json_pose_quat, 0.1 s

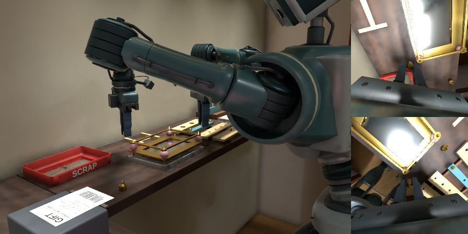R 347 -6 943, 0 0 -100, 83 -56 0, 17. L 490 190 934, 1 0 -100, -89 45 -1, 18. Base. Camera -194 821 1191, 60 -76 -23, -79 -62 -2
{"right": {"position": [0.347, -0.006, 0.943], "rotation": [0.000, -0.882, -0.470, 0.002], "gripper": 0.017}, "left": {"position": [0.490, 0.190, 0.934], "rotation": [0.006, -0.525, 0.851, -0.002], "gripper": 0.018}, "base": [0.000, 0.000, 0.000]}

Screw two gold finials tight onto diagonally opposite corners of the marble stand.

{"right": {"position": [0.350, 0.011, 0.960], "rotation": [0.000, -0.828, -0.560, 0.002], "gripper": 0.000}, "left": {"position": [0.471, 0.191, 0.954], "rotation": [0.006, -0.694, 0.720, -0.001], "gripper": 0.000}}
